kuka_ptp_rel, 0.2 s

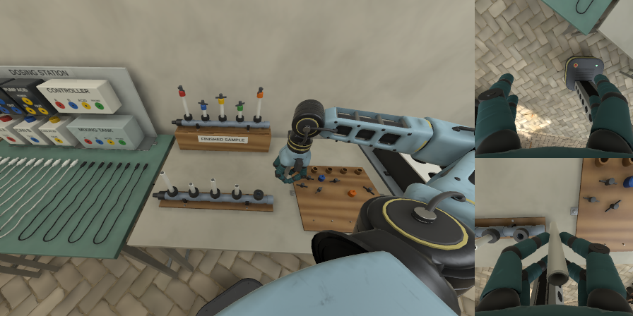R joints 72 97 -72 137 -89 89 -17, 319 -339 959, 0 -1 -100, -54 -84 1, 10, tips 18 -12 130, 19 14 131, -19 5 128, -19 -6 128. L joints 120 95 -96 126 -77 110 -56, 328 375 1068, 0 0 -100, 0 -100 0, 112, tips 19 66 131, 19 -66 131, -19 -66 131, -19 66 131. Torso joints 689. Base. Head -29 47. Camera 121 -39 1389, 60 -34 -73, -49 -87 0

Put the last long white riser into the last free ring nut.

R: PTP_REL {A1 -0.42, A2 -8.86, A3 0.80, A4 0.84, A5 -1.92, A6 2.44, A7 1.70}
R: GRIP(0.0)
L: PTP_REL {A1 0.04, A2 0.08, A3 0.05, A4 0.10, A5 0.03, A6 0.05, A7 0.03}
